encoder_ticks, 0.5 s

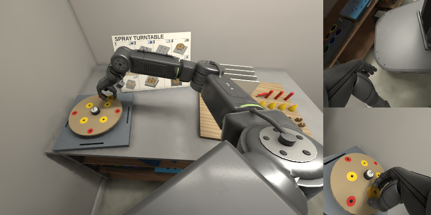R joints 72 34 -71 91 80 -62 -7, 564 -52 956, -1 0 -100, 51 86 0, 22, tips 14 21 105, 20 56 105, 5 55 106, -8 36 47, -18 35 42. L joints 13 35 -106 61 -12 -19 64, 110 258 432, -30 35 -89, -57 68 46, 81, tips 13 10 103, 18 -89 104, 3 -90 105, -11 -90 102, -24 -88 86. Torso joints 712. Base. Head -32 52. Camera 117 -40 1375, 52 -33 -79, -53 -85 0
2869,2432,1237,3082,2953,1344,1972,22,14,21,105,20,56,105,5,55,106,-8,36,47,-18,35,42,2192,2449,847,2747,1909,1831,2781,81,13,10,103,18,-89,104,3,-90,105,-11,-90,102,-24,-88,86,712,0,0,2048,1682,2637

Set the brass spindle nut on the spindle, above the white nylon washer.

2886,2244,1236,2863,3037,1325,1744,7,15,34,101,19,48,104,5,48,103,-8,35,47,-18,35,42,2192,2450,848,2749,1908,1830,2781,81,13,10,103,18,-89,104,3,-90,105,-11,-90,102,-24,-88,86,712,0,0,2048,1682,2637
